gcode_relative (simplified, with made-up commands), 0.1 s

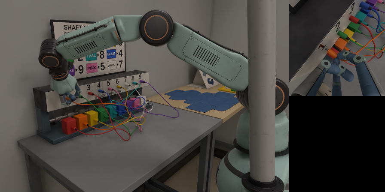R 625 256 1029, 40 -45 -80, -91 -16 -37, 15, tips 0 28 100, 9 4 143, -8 3 142. Base. Camera -174 737 1295, 62 -74 -27, -77 -64 1

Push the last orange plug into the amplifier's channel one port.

G91 G1 X0.6 Y0.0 Z-0.3 A0.0 B0.0 C0.0 S0.7
